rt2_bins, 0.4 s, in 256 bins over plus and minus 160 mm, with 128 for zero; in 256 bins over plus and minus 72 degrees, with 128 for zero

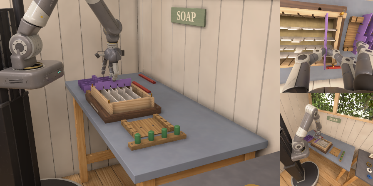R 374 319 141, -6 10 -99, -59 80 12, 0, tips 0 -13 175, 30 101 174, 0 9 178, -30 95 176. Base. Camera 886 -1234 575, -21 93 -31, 98 22 -2

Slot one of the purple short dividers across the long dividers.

0 129 129 108 127 129 128 255 128 128 128 128 128 128 128 128 128 128 128 128 128 128 128
